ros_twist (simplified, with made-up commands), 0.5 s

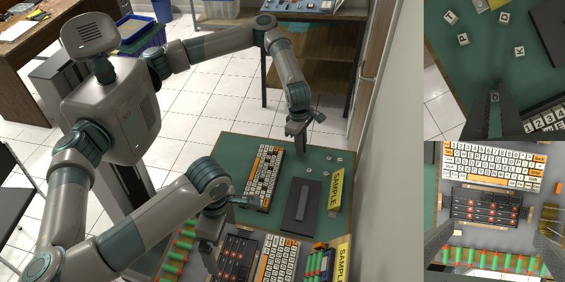R 550 -324 216, 0 0 -100, 4 -100 0, 128. L 644 201 32, 10 -3 -99, -27 -96 0, 14. Base. Camera 768 -665 972, -35 62 -70, 92 38 -13

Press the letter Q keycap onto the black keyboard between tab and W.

right_twist: {linear: {x: 0.000, y: 0.000, z: 0.000}, angular: {x: 0.00, y: 0.00, z: 0.00}}
right_gripper: {position: 0.128}
left_twist: {linear: {x: -0.039, y: -0.016, z: 0.053}, angular: {x: 0.00, y: 0.00, z: -1.36}}
left_gripper: {position: 0.011}
cmd_vel: {linear: {x: 0.000, y: 0.000}, angular: {z: 0.000}}
